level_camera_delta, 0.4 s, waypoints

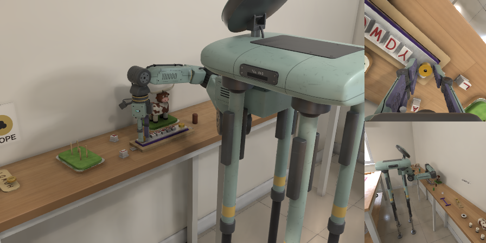R -163 645 1358, 0 100 -1, -15 0 -99, 33. Base. Camera 1554, 0 40 92, 100 0 0

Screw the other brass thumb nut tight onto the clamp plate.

R500501500500511500489 B500500500
